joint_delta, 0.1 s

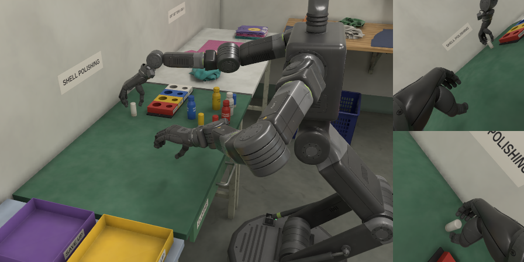R joints 72 -1 -31 26 35 -53 -11, 731 -86 840, 3 1 -100, 92 39 3, 44, tips 15 17 124, 21 76 125, 4 76 125, -12 77 122, -28 79 109. L joints 62 81 -95 133 -17 -41 95, 425 256 871, 47 -12 -87, -85 22 -49, 51, tips 15 -14 124, 21 -80 126, 4 -79 126, -12 -80 121, -28 -82 109. Torso joints 271. Base. Camera 11 1246 1553, 27 -83 -50, -95 -30 -1

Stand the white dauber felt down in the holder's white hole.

R498498500492500509497499t500500500i500500500m500500500r500500500l500500500 L500500500500500500500499t500501500i500500500m500500500r500499500l500500500 B500500500
